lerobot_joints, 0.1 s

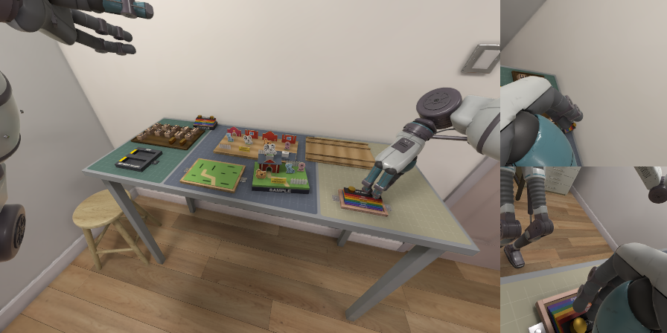R joints 129 57 -99 87 130 -88 -96, 702 -322 55, 1 1 -100, -54 84 0, 29, tips 22 33 153, 34 82 155, 9 83 155. L joints 87 48 -2 136 48 -105 133, 658 299 446, 76 -62 -21, -54 -78 33, 119, tips 21 14 152, 30 -130 154, 6 -130 154. Torso joints 330. Base. Camera 251 12 452, 78 11 -62, 14 -99 0
{"right_j1.pos": 128.6, "right_j2.pos": 57.0, "right_j3.pos": -99.1, "right_j4.pos": 86.7, "right_j5.pos": 130.1, "right_j6.pos": -87.7, "right_j7.pos": -96.0, "right_grip.pos": 24, "right_thumb_x.pos": 21.7, "right_thumb_y.pos": 33.4, "right_thumb_z.pos": 153.2, "right_index_x.pos": 34.0, "right_index_y.pos": 82.4, "right_index_z.pos": 154.8, "right_middle_x.pos": 9.4, "right_middle_y.pos": 82.5, "right_middle_z.pos": 154.9, "left_j1.pos": 87.2, "left_j2.pos": 47.7, "left_j3.pos": -1.7, "left_j4.pos": 135.6, "left_j5.pos": 48.3, "left_j6.pos": -104.7, "left_j7.pos": 132.6, "left_grip.pos": 100, "left_thumb_x.pos": 21.4, "left_thumb_y.pos": 13.5, "left_thumb_z.pos": 151.9, "left_index_x.pos": 29.9, "left_index_y.pos": -129.6, "left_index_z.pos": 153.6, "left_middle_x.pos": 5.8, "left_middle_y.pos": -130.1, "left_middle_z.pos": 154.5, "t1.pos": 330.0, "forward.pos": 0.0, "left.pos": 0.0, "turn_left.pos": 0.0}

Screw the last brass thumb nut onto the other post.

{"right_j1.pos": 128.9, "right_j2.pos": 50.4, "right_j3.pos": -100.3, "right_j4.pos": 82.3, "right_j5.pos": 126.9, "right_j6.pos": -102.2, "right_j7.pos": -116.3, "right_grip.pos": 24, "right_thumb_x.pos": 21.6, "right_thumb_y.pos": 33.2, "right_thumb_z.pos": 153.5, "right_index_x.pos": 33.6, "right_index_y.pos": 82.7, "right_index_z.pos": 154.8, "right_middle_x.pos": 9.1, "right_middle_y.pos": 83.0, "right_middle_z.pos": 154.5, "left_j1.pos": 87.0, "left_j2.pos": 47.7, "left_j3.pos": -1.6, "left_j4.pos": 135.6, "left_j5.pos": 48.3, "left_j6.pos": -104.5, "left_j7.pos": 132.6, "left_grip.pos": 100, "left_thumb_x.pos": 21.3, "left_thumb_y.pos": 13.5, "left_thumb_z.pos": 151.9, "left_index_x.pos": 29.9, "left_index_y.pos": -129.5, "left_index_z.pos": 153.6, "left_middle_x.pos": 5.8, "left_middle_y.pos": -130.1, "left_middle_z.pos": 154.5, "t1.pos": 330.7, "forward.pos": 0.0, "left.pos": -0.2, "turn_left.pos": 0.0}
